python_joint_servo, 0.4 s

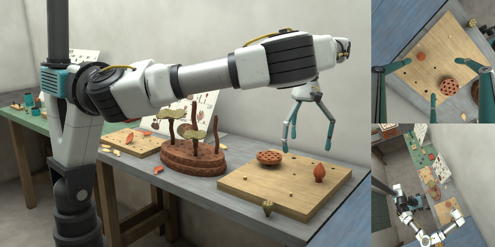R joints 124 61 -120 81 -77 86 85, 587 -399 146, -1 1 -100, -35 94 1, 132, tips 0 -72 199, 63 36 199, -62 36 199. Torso joints 248. Base. Camera -327 -885 543, 63 71 -31, 74 -67 -4
arm.servo_j([2.172, 1.070, -2.092, 1.412, -1.337, 1.508, 1.491])
arm.gripper.move(0.132)
arm.move_thumb(0.000, -0.072, 0.199)
arm.move_index(0.063, 0.036, 0.199)
arm.move_middle(-0.062, 0.036, 0.199)
torso.move(0.248)
base.move(0.000, 0.000, 0.000)

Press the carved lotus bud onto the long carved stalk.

arm.servo_j([2.111, 1.090, -2.112, 1.290, -1.351, 1.448, 1.454])
arm.move_index(0.063, 0.037, 0.199)
arm.move_middle(-0.064, 0.036, 0.199)
